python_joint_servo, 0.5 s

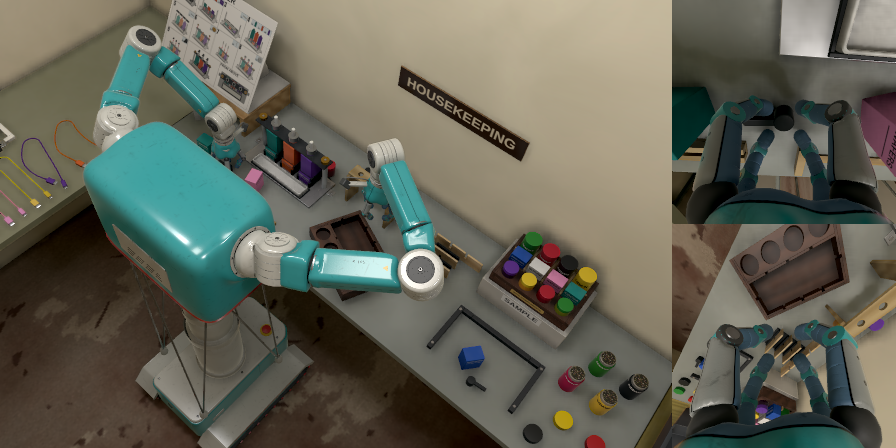R joints 72 82 -49 124 105 -100 66, 365 -318 271, 1 -1 -100, 99 -10 1, 35, tips 0 -24 123, 24 0 123, 0 24 123, -24 0 123. L joints 76 60 -99 126 -110 64 44, 334 229 24, 1 0 -100, 75 -66 0, 35, tips 0 24 123, 24 0 123, 0 -24 123, -25 0 123. Torso joints 431. Base. Camera -421 -791 1545, 44 34 -83, 65 -76 4
right.servo_j([1.259, 1.432, -0.852, 2.156, 1.831, -1.739, 1.154])
right.gripper.move(0.035)
right.move_thumb(0.000, -0.024, 0.123)
right.move_index(0.024, 0.000, 0.123)
right.move_middle(0.000, 0.024, 0.123)
right.move_ring(-0.024, 0.000, 0.123)
left.servo_j([1.335, 1.053, -1.732, 2.203, -1.917, 1.119, 0.773])
left.gripper.move(0.035)
left.move_thumb(0.000, 0.024, 0.123)
left.move_index(0.024, 0.000, 0.123)
left.move_middle(0.000, -0.024, 0.123)
left.move_ring(-0.025, 0.000, 0.123)
torso.move(0.431)
base.move(0.000, 0.000, 0.000)

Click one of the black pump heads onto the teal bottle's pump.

right.move_thumb(0.000, -0.025, 0.123)
left.servo_j([1.320, 1.044, -1.737, 2.192, -1.935, 1.112, 0.776])
left.gripper.move(0.025)
left.move_thumb(0.000, 0.020, 0.123)
left.move_index(0.020, 0.000, 0.123)
left.move_middle(0.000, -0.019, 0.123)
left.move_ring(-0.021, 0.000, 0.123)
base.move(0.000, 0.000, -0.001)
